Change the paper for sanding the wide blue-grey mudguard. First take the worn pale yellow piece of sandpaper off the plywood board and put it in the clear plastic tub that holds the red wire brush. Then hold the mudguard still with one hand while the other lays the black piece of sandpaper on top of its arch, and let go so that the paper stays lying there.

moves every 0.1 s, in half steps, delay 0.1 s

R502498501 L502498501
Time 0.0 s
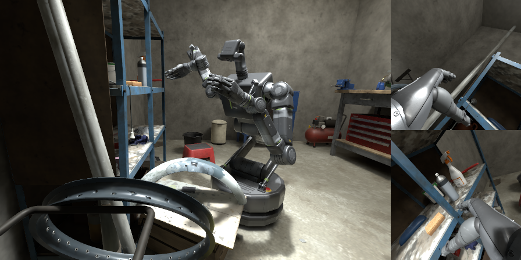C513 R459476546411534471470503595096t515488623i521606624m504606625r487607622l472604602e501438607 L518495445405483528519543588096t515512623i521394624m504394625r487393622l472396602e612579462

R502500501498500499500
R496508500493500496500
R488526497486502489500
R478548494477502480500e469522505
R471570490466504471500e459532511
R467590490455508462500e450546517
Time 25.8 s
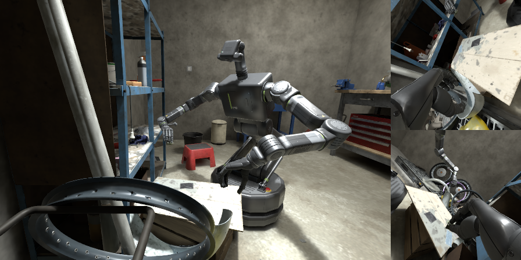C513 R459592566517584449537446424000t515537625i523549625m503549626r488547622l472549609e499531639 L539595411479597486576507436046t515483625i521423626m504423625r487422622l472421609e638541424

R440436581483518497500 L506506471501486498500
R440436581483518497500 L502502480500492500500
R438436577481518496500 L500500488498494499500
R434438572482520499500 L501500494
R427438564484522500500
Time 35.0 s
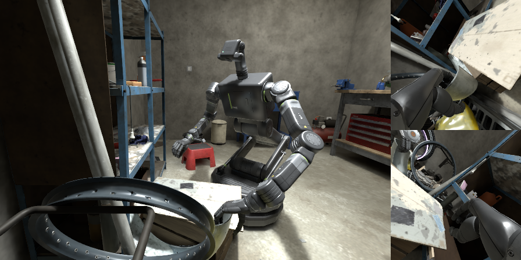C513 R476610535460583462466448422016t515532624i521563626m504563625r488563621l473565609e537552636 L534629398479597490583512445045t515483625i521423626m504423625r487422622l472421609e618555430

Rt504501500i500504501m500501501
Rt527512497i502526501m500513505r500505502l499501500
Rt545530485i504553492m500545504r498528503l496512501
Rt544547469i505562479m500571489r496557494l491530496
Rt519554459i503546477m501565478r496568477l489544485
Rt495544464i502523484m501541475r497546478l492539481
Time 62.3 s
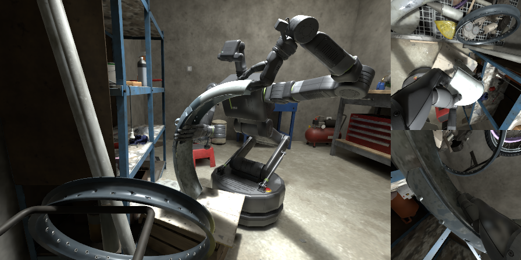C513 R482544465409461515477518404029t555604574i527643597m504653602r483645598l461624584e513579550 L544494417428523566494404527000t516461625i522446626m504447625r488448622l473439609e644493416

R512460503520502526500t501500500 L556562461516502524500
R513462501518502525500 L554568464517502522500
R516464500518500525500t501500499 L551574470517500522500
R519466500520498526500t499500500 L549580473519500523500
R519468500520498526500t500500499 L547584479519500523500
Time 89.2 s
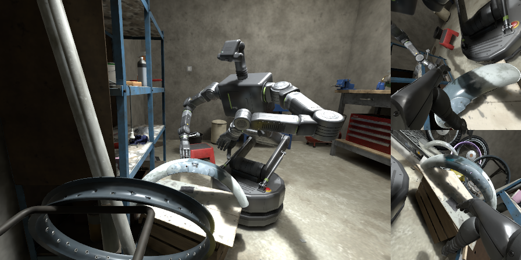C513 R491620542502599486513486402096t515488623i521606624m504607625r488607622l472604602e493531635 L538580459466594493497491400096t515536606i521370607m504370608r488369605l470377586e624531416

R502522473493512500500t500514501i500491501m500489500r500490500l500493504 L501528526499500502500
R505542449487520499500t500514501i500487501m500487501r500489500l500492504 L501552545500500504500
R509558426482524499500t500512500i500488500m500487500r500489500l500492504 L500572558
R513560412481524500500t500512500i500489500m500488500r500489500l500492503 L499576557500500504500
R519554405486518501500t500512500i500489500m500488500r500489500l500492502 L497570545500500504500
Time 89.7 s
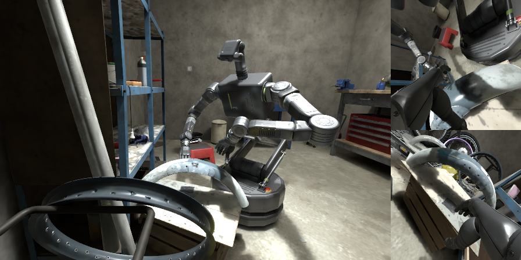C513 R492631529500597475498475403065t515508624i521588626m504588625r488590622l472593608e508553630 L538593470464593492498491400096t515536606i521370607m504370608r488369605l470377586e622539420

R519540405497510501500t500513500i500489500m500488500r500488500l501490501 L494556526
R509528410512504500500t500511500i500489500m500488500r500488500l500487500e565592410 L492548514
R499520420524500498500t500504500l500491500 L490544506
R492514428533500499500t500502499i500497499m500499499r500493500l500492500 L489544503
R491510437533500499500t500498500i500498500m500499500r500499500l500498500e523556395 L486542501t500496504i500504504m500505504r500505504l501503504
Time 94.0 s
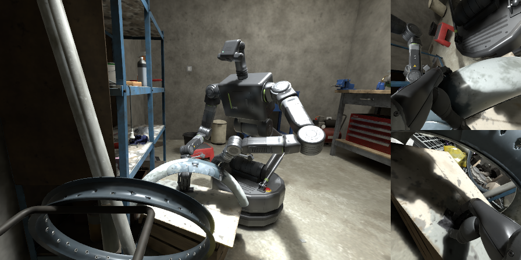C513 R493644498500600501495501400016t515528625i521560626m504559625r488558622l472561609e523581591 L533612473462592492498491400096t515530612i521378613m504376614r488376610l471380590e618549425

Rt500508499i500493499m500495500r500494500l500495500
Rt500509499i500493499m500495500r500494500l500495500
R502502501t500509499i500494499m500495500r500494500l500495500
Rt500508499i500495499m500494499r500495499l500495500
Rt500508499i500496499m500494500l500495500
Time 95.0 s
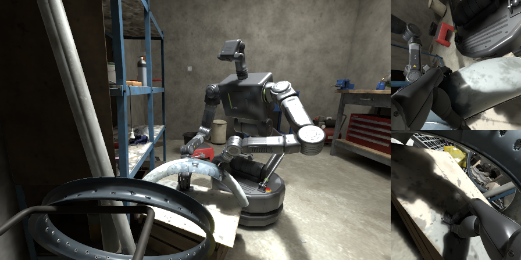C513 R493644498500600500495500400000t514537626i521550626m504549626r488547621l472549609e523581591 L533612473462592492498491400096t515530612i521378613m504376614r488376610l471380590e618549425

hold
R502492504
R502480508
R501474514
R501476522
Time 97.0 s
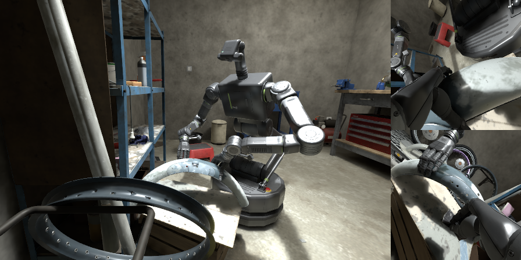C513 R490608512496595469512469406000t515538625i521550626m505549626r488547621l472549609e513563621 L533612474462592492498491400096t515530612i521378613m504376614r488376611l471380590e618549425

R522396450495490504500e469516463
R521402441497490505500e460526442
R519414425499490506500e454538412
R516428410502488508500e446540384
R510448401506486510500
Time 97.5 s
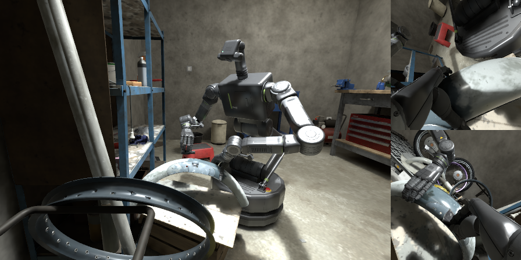C513 R495585497494594466521468408000t515538625i521550626m505549626r488547621l472549609e503570604 L534612474463592492498491400096t515530612i521378613m504376614r488376610l471380590e618549425

R506466399509488512500
R504480411509490512500
R503486432507492509500
R501492459504494505500
hold
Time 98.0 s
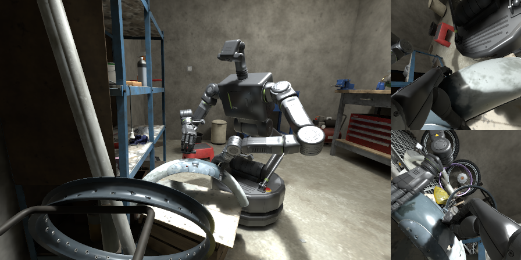C513 R496579476489595472532476408000t515538625i521550626m505549626r488547621l472549609e495573578 L534612474462592492498491400096t515530612i521378613m504376614r488376611l471380590e618549425

R500498496
hold
hold
Lt500499501i500502502m500503502r500503502l501502502
Lt500494504i500508506m500508506r500509506l501507507
Lt500489507i500512508m500512508r500512508l501511509
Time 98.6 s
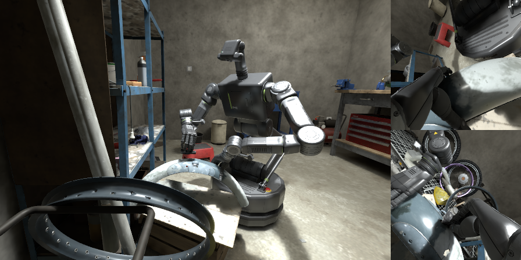C513 R495579474489595472532477408000t515538625i521550626m505549626r488547621l472549609e495573577 L534612474462592492498491400096t515528614i521380616m504380617r488380613l472383592e618549425

Lt500490506i500512508m500512508r500512508l500511509
Lt500497502i500500499m500498498r500503502l500503502
Lt501503497i500500498m500496496
L500500500500498500500
Lt500496501i500505503m500505503r500501500l500502502
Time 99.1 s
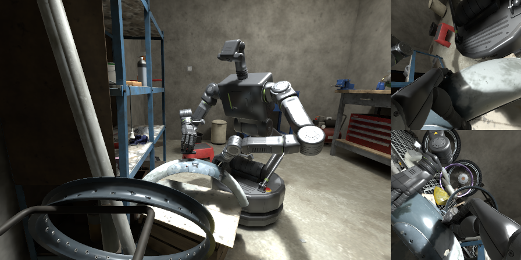C513 R495579475489595472532477408000t515538625i521550626m505549626r488547621l472549609e495573577 L534612474462592492498491400096t515524617i521387619m504384619r488387618l472392600e618549425

Lr500501500
hold
Lr500499500
Li500504502
hold
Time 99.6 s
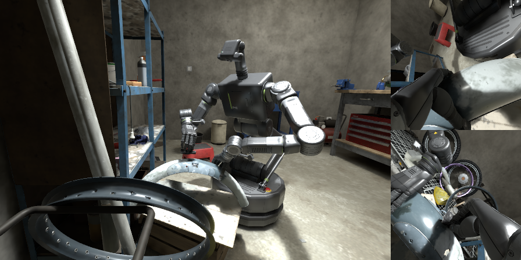C513 R495579475489595472532477408000t515538625i521550626m505549626r488547621l472549609e495573577 L534612474463592493498491400096t515520618i521389621m504388622r488387618l472393601e618549425

R502502501 Lr500501500
R502514501 L500498500
R500528500
R500530500
R501524503t501515495i499493497m500496498r500501501l500501500
R501514503t501507497i499500499m499504499r499507501l499507501
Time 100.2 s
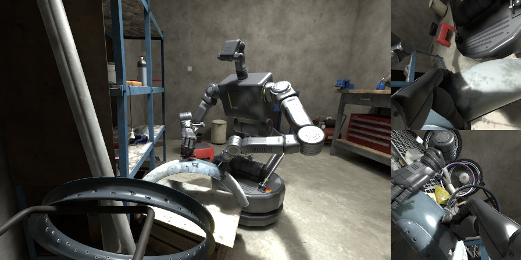C513 R495584475489595472533477408000t515538625i521550626m504549626r488547621l472549609e497575579 L534612474463592493498491400096t515520618i521389621m504388622r488388618l472393601e618549425

Rt500494499i500513501m499514500r499518502l499517501
R500500500t500486499i499513499m500518500r500519500l500518500
Rt500484500i500516500m500515500
Rt500491500r501507499l501507499
R502496501m500503500l501504500
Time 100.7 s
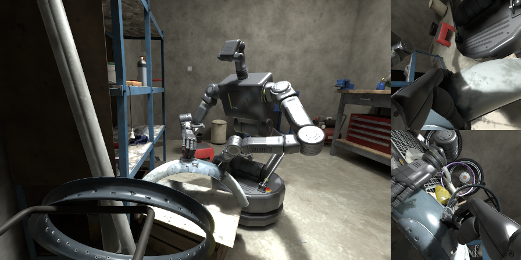C513 R495585475489595472532477408029t515525624i521568625m504569625r487568622l472569609e498575580 L534612474462592493498491400096t515520618i521389621m504388622r488388618l472393601e618549425

hold
R500488500
R500466500
R494442506 Lt498499501i500502501r500499500
R480434523 L502498501t500499500i500501500r500499500l500501500
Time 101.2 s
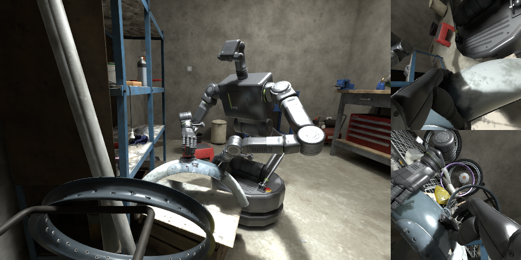C513 R495580475489595472532477408031t515524624i521570626m504569625r488570622l473571610e496574578 L534612474463592493498491400096t515520618i521388621m504388622r488388618l472393601e618549425

R461438542e457470521 Lt500501500i500499500m500499500l500499499
R446450556 Lt501502499i500499499m500498499r500499499l500498499
R442460559 L502496501t505503498i500498498m500497498r500498498l500498499
R452472550 Lt499503498i500498498m500497497r500497498l500498498
R466480533 L503490502t497506497i500491494m500493495r500493495l500492493
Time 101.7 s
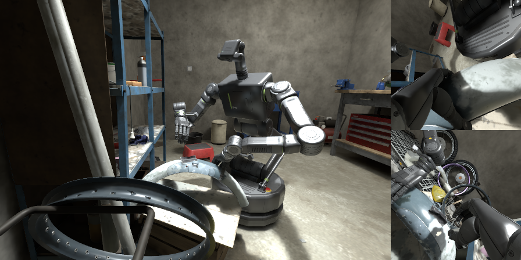C513 R483568486489595472532477408031t515524624i521570626m504569625r488570622l473571610e487567587 L534612474463592492499491400096t517523617i521386619m504386620r488385617l472392600e618549425

R483490518 L511472502t497511492i500487490m500488491r500492494l498487488
L518452501t500511491i500487489m500488491r500489491l497484484
L524438503t501507493m500491493r500491493l497489488
L528432503m500495496r500492494
L535428493r500496497
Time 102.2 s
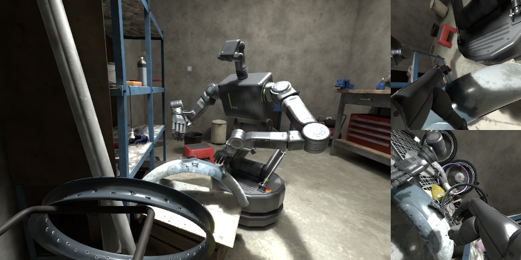C513 R481567489489595472532477408031t515524624i521570626m504569625r488570622l473571610e487566589 L538601474462592492499491400096t515536607i521370607m504371609r487371606l470377586e622545423

L537426480t500500499
L540426468
L539434465
L532446470
L521462480
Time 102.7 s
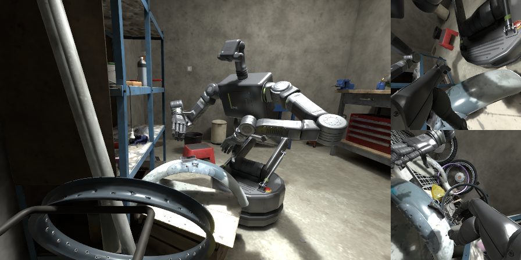C513 R481567489489595472532477408031t515524624i521570626m504569625r488570622l473571610e487566589 L547585467462592492499491400096t515536606i521370607m504370608r487369605l470377586e633534419

L511480490
hold
hold
hold
hold
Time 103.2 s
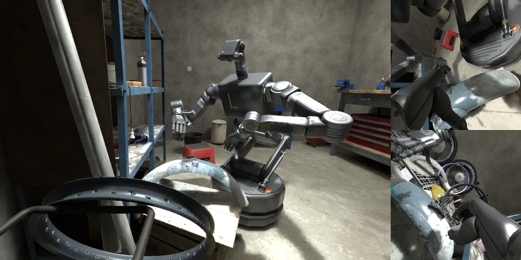C513 R481567489489595472532477408031t515524624i521570626m504569625r488570622l473571610e487566589 L548582466462592492499491400096t515536606i521370607m504370608r487369605l470377586e635533419

hold
hold
hold
hold
hold
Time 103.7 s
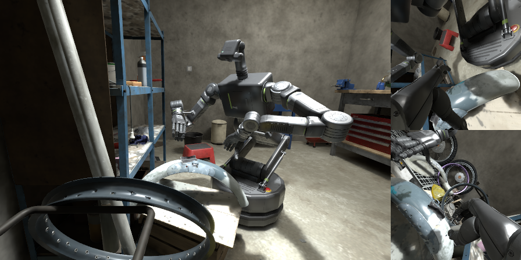C513 R481567489489595472532477408031t515524624i521570626m504569625r488570622l473571610e487566589 L548582466463592492499491400096t515536606i521370607m504370608r487369605l470377586e634533419

done
